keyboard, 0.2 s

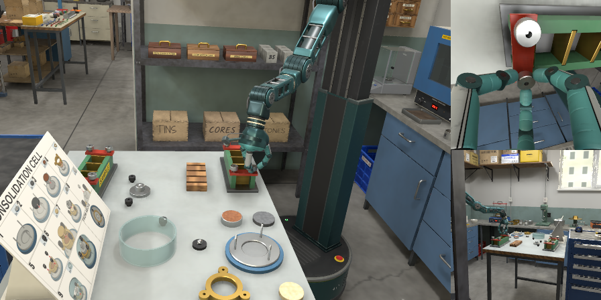R 136 604 1185, 9 97 23, 37 -24 89, 25, tips 0 -21 149, 18 10 151, -18 10 152. Base. Camera 1538, 3 42 91, 100 -7 0

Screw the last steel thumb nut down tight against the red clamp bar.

> z2 thumb 0 -2 0 index 1 1 0 middle -2 1 0
